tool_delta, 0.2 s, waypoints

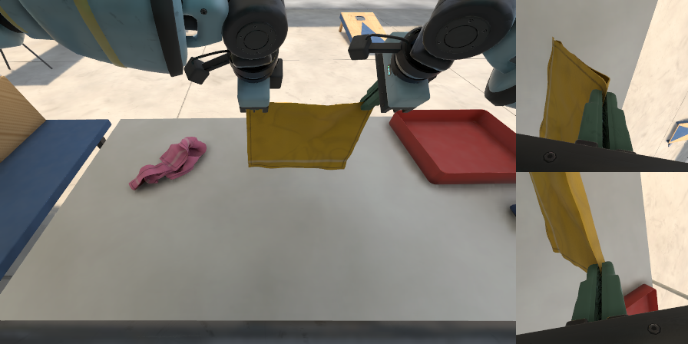R 227 233 383, -1 85 53, -2 -53 85, 3. L -7 233 383, 0 85 53, -1 -53 85, 3. Base. Head 0 50. Camera 529, 0 77 64, 100 0 0

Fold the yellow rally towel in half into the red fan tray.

R500500500500500500502 L500500500500500500501 B502474498
